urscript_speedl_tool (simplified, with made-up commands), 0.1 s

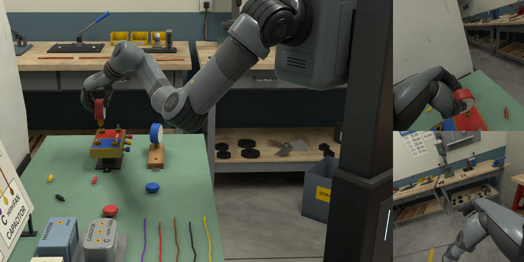R 447 383 1765, -74 64 18, 33 12 94, 96, tips 17 -13 122, 29 106 123, 6 107 125, -18 107 121. L -311 486 1552, -2 95 32, 100 3 -2, 21, tips 17 -25 123, 25 -63 125, 6 -63 124, -14 -62 121. Base. Camera 671, 0 35 94, 100 0 0

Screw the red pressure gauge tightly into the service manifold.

right: speedl(in_tool([0.000, 0.000, 0.000, 0.00, 0.00, 0.00]), a=5)
right: rq_move(0)
right: set_thumb([0.000, 0.000, 0.000])
right: set_index([0.000, 0.000, 0.000])
right: set_middle([0.000, 0.000, 0.000])
right: set_ring([0.000, 0.000, 0.000])
left: speedl(in_tool([-0.007, 0.001, 0.021, 0.04, -0.05, -0.02]), a=5)
left: rq_move(238)
left: set_thumb([0.000, 0.000, 0.000])
left: set_index([0.000, 0.000, 0.000])
left: set_middle([0.000, 0.000, 0.000])
left: set_ring([0.000, 0.000, 0.000])
set_base([0.000, 0.000, 0.00])
